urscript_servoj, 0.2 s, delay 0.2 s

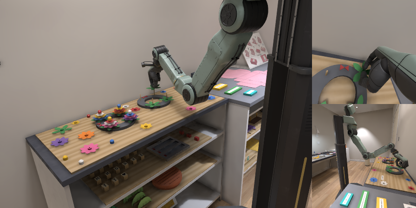R joints 60 31 91 -8 -86 12, 412 -588 78, 0 0 -100, 28 -96 0, 2, tips 22 40 129, 25 69 131, 8 54 76, -13 51 67. Torso joints 575. Base. Camera 324 800 514, 6 -93 -37, -100 -4 -6
servoj([1.0414, 0.5402, 1.5840, -0.1438, -1.4955, 0.2055])
rq_move(251)
set_thumb([0.022, 0.040, 0.129])
set_index([0.025, 0.069, 0.131])
set_middle([0.008, 0.054, 0.076])
set_ring([-0.013, 0.051, 0.067])
set_torso([0.575])
set_base([0.000, 0.000, 0.0000])

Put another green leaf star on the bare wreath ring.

servoj([1.0420, 0.5339, 1.5813, -0.1409, -1.4856, 0.2061])
rq_move(255)
set_thumb([0.023, 0.046, 0.126])
set_index([0.025, 0.064, 0.128])
set_middle([0.008, 0.053, 0.076])
set_base([0.000, 0.000, 0.0004])
